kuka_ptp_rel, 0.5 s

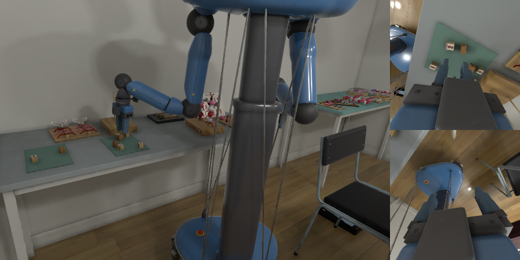R joints 0 -35 142 0 -107 0, 219 -215 93, 0 0 -100, 0 -100 0, 94. L joints 88 -3 118 0 -112 50, 95 551 94, 1 6 -100, 68 73 5, 32. Torso joints 692. Base. Camera -1047 325 512, 94 -10 -34, -8 -100 6

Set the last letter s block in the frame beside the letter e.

L: PTP_REL {A1 4.94, A2 1.70, A3 -7.96, A4 -0.05, A5 3.23, A6 -3.71}
